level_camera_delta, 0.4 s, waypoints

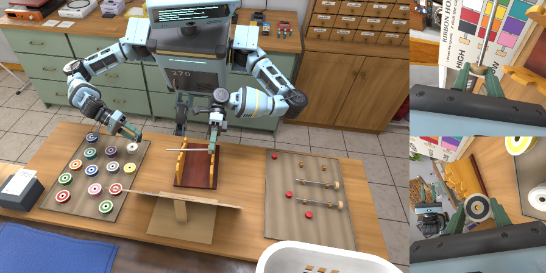R -291 817 771, 81 53 -27, -49 85 20, 49. L 24 745 637, -16 40 -90, 0 91 41, 30. Base. Camera 955, 0 73 68, 100 0 0

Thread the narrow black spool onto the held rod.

R547475465529532463490 L481500500500500500470 B500500500
